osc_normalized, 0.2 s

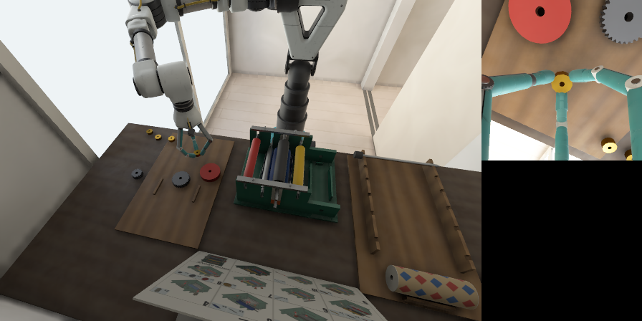R 528 -332 48, 0 0 -100, 2 -100 0, 20, tips 0 -16 198, 14 8 198, -14 8 199. Base. Camera 1005 -40 644, -61 -17 -77, -22 97 -4

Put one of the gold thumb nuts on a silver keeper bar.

[0.079, 0.190, 0.110, -0.010, 0.004, 0.254, 0.94, 0.000, 0.000, 0.000, 0.000, 0.000, 0.000, 0.000, 0.000, 0.000, 0.000, 0.000, 0.000]
